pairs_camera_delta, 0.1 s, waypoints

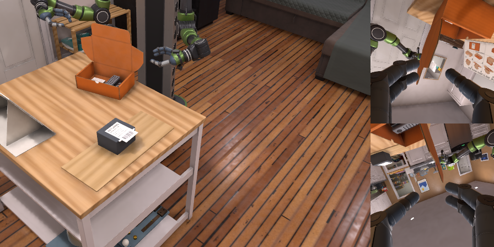R -610 -517 1812, 88 43 -20, 46 -70 54, 40, tips 0 -29 145, 12 28 147, -12 28 147. L -149 -328 1758, -96 -7 27, -22 78 -59, 40, tips 0 29 145, 12 -28 146, -12 -28 146. Base. Camera 1051, 6 -78 -63

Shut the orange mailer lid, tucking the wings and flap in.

R: position x=+9 y=+59 z=+62 rotation rx=+0.3 ry=+0.5 rz=+1.2 grip=-1 thumb thumb_x=+0 thumb_y=+0 thumb_z=+0 index index_x=+0 index_y=+0 index_z=+0 middle middle_x=+0 middle_y=+0 middle_z=+0 | L: position x=+1 y=+0 z=+1 rotation rx=+0.0 ry=+0.1 rz=+0.1 grip=-1 thumb thumb_x=+0 thumb_y=-1 thumb_z=+0 index index_x=+0 index_y=+0 index_z=+0 middle middle_x=+0 middle_y=+0 middle_z=+0 | base forward=+0 left=+0 turn_left=+0.0
